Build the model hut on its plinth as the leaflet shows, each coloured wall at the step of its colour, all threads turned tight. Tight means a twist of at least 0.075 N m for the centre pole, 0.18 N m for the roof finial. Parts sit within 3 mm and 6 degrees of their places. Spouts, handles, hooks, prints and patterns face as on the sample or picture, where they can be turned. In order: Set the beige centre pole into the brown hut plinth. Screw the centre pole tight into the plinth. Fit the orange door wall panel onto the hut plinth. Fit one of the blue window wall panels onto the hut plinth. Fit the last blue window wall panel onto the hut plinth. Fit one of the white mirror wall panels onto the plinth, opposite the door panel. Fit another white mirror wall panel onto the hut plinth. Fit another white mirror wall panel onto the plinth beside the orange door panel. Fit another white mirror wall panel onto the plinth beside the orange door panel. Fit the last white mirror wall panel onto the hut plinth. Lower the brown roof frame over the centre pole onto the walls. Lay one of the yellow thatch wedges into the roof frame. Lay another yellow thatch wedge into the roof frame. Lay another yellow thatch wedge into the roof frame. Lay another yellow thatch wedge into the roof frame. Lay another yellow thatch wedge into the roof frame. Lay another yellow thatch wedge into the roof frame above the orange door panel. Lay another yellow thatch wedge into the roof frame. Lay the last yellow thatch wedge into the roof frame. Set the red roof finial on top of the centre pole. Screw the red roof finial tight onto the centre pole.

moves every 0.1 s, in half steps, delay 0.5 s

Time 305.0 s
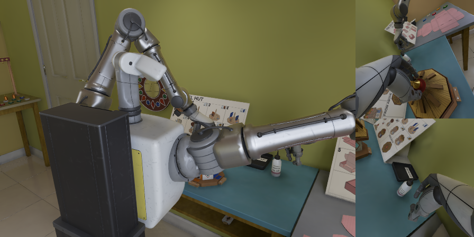C519 R615637495500600500493500600008t517533622i518568624m507547580r489544571e605550391 L526622513500600500402500521037t514476634i526423635m507423635r489456571e454498511

L498500499t501496500i500505500m500505500
Li500505500m500505500
Lt501497500i500505500m500505500
Lt500501500i500506500m500505500
Li500506500m500505500
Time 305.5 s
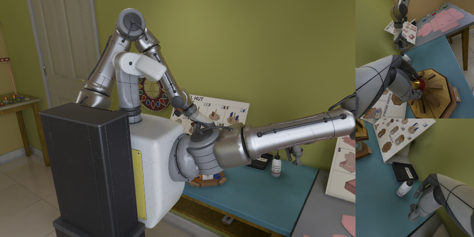C519 R615637496500600500493500600008t517533622i518568624m507547580r489544571e605550391 L526622513500600500402500521033t514474634i526425636m507425635r489456571e455498511

Lt500499500i500501500m500501500
Lt501493499i499502499m500502499
Lt501487497i499504498m500504497r500500497
Lt501485496i499507498m500507497
